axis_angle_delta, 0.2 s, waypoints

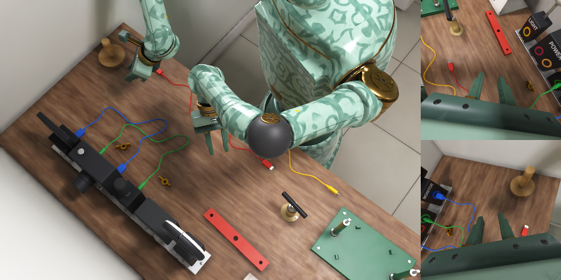R 522 -254 136, 45 -36 -82, -64 -77 -2, 31. L 428 95 133, 19 55 -81, 94 -33 0, 31. Base. Camera 644 490 1268, -17 -35 -92, -85 52 -4

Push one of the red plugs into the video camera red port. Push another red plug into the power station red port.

right position: -3.1 -0.7 -0.8; rotation: 0.02 0.05 -1.00 10.1
left position: -3.7 2.1 -0.6; rotation: 0.02 0.06 1.00 9.4
base: 0.0 0.0 0.0
